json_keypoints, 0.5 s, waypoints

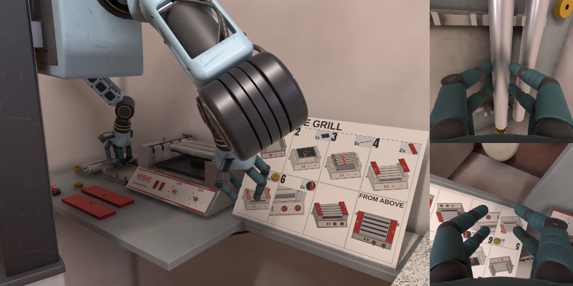R 323 -157 142, 44 14 -89, -53 84 -13, 36, tips 19 -26 131, 19 26 131, -19 26 131, -19 -26 131. L 299 568 36, -8 33 -94, -23 91 34, 19, tips 19 17 130, 19 -18 131, -19 -18 130, -19 17 130. Base. Camera -187 -763 445, 56 79 -24, 82 -58 -1
{"right": {"points": [270.1, -173.8, 248.5, 337.6, -180.7, 145.7, 308.2, -134.0, 138.3], "thumb": [18.6, -25.8, 131.2], "index": [18.6, 26.1, 131.3], "middle": [-18.6, 26.1, 131.3], "ring": [-18.6, -25.8, 131.2]}, "left": {"points": [308.5, 528.0, 149.1, 294.3, 585.5, 42.9, 303.3, 550.3, 29.7], "thumb": [18.7, 16.8, 129.8], "index": [18.6, -18.1, 130.7], "middle": [-18.6, -17.9, 130.4], "ring": [-18.6, 17.1, 130.2]}, "base": [0.0, 0.0, 0.000]}

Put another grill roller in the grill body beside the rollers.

{"right": {"points": [270.1, -174.1, 248.5, 337.7, -180.9, 145.7, 308.1, -133.9, 138.4], "thumb": [18.6, -26.1, 131.4], "index": [18.6, 26.4, 131.5], "middle": [-18.6, 26.4, 131.5], "ring": [-18.6, -26.1, 131.5]}, "left": {"points": [314.9, 501.1, 235.1, 302.6, 546.3, 124.0, 312.9, 526.0, 117.1], "thumb": [18.7, -7.0, 117.5], "index": [18.6, 18.9, 108.3], "middle": [-18.6, 18.0, 108.6], "ring": [-18.6, -17.9, 109.5]}}
